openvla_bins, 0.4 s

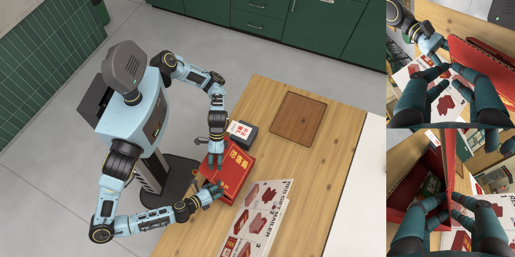R 120 257 1182, 76 -36 54, 51 -16 -84, 1, tips 18 -10 129, 19 7 128, -19 6 126, -19 -8 127. L 95 160 1124, 1 90 43, 17 -43 89, 4, tips 19 10 131, 19 -10 131, -19 -10 131, -19 10 131. Base. Camera 2088, -11 -48 -87

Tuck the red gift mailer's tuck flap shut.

128 128 128 128 128 128 0 128 128 128 128 128 128 128 128 128 128 128 128 120 127 138 128 128 127 8 128 128 128 128 128 128 128 128 128 128 128 128 128 128 128
